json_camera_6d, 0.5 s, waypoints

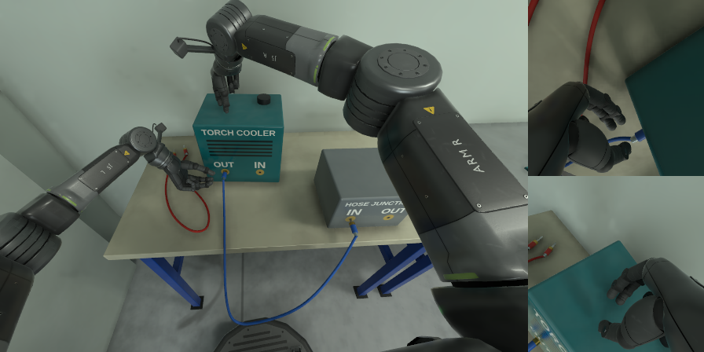R -115 -208 594, 0 70 71, -37 -66 66, 29, tips 17 25 125, 23 68 126, 6 68 126, -10 40 66, -21 40 59. L -177 3 670, 95 18 27, 32 -64 -70, 22, tips 15 -28 124, 23 -65 125, 6 -66 125, -10 -41 65, -22 -40 58. Base. Head -9 46. Camera 562, 0 -68 -73
{"right": {"position": [-0.115, -0.208, 0.594], "rotation": [-0.930, 0.264, -0.255, -0.367, -0.659, 0.656], "gripper": 0.029, "thumb": [0.017, 0.025, 0.125], "index": [0.023, 0.068, 0.126], "middle": [0.006, 0.068, 0.126], "ring": [-0.010, 0.040, 0.066], "little": [-0.021, 0.040, 0.059]}, "left": {"position": [-0.177, 0.003, 0.670], "rotation": [-0.048, -0.743, 0.667, 0.315, -0.645, -0.696], "gripper": 0.022, "thumb": [0.015, -0.028, 0.124], "index": [0.023, -0.065, 0.125], "middle": [0.006, -0.066, 0.125], "ring": [-0.010, -0.041, 0.065], "little": [-0.022, -0.040, 0.058]}, "base": [0.000, 0.000, 0.000], "head": [-0.151, 0.798]}

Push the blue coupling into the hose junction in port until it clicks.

{"right": {"position": [-0.051, -0.208, 0.559], "rotation": [-0.968, 0.165, -0.190, -0.251, -0.686, 0.683], "gripper": 0.025, "thumb": [0.015, 0.026, 0.124], "index": [0.024, 0.066, 0.126], "middle": [0.006, 0.067, 0.126], "ring": [-0.010, 0.040, 0.066], "little": [-0.021, 0.040, 0.059]}, "left": {"position": [-0.136, 0.002, 0.603], "rotation": [-0.075, -0.749, 0.659, 0.334, -0.641, -0.691], "gripper": 0.021, "thumb": [0.015, -0.029, 0.124], "index": [0.024, -0.064, 0.125], "middle": [0.006, -0.065, 0.125], "ring": [-0.010, -0.040, 0.066], "little": [-0.021, -0.039, 0.060]}, "base": [0.000, 0.000, 0.000], "head": [-0.151, 0.798]}
